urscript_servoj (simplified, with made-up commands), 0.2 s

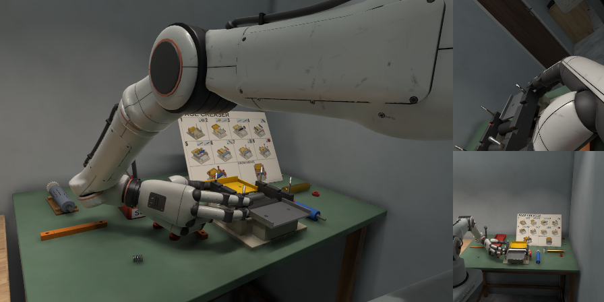R joints -19 83 49 -117 155 163, 633 -53 90, 21 -97 -16, -98 -21 -1, 126, tips 22 -4 177, 33 145 178, 9 143 178, -15 61 79, -31 60 72. Torso joints 569. Base. Camera 55 247 335, 87 -45 -20, -44 -89 8
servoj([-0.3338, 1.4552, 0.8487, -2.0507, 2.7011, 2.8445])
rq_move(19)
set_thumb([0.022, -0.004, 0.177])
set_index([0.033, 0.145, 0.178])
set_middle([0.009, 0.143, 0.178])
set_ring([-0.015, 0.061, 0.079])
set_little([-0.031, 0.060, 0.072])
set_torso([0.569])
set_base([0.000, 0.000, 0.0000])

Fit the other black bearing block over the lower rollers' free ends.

servoj([-0.3342, 1.4696, 0.8354, -2.0429, 2.6903, 2.8530])
rq_move(47)
set_thumb([0.023, 0.040, 0.177])
set_index([0.032, 0.124, 0.183])
set_middle([0.009, 0.121, 0.178])
set_ring([-0.015, 0.062, 0.079])
set_base([0.000, 0.000, 0.0001])
